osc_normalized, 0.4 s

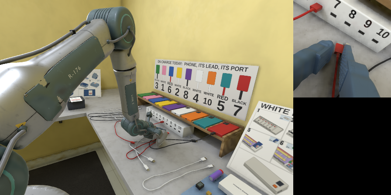R 477 507 21, 74 48 -47, 59 -80 12, 16. Base. Camera 235 -168 426, 20 94 -28, 98 -19 4

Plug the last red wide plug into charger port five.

[-0.006, -0.019, 0.110, -0.004, 0.000, -0.015, 0.11, 0.000, 0.000, 0.000]
